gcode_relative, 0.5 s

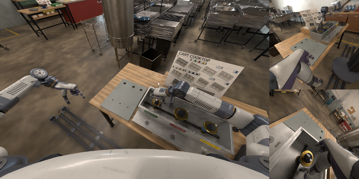R 484 -171 944, 8 -8 -99, 54 84 -2, 72, tips 15 -12 123, 15 105 124, 6 44 74, -10 40 66, -21 39 59. L 442 388 1012, -44 -23 -87, -47 88 0, 54, tips 15 1 125, 14 -93 127, 6 -43 74, -10 -40 66, -21 -39 59. Base. Head 0 52. Camera 125 0 1523, 62 0 -79, 0 -100 0

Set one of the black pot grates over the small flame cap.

T1 G91 G1 X0.3 Y-0.7 Z12.1 A5.8 B6.9 C-16.4 S71.2
T2 G91 G1 X26.2 Y-65.5 Z-6.2 A1.7 B-2.2 C8.3 S25.6
T2 M100 (thumb) 0.0 -14.9 -0.1
T2 M100 (index) 0.1 15.5 0.2
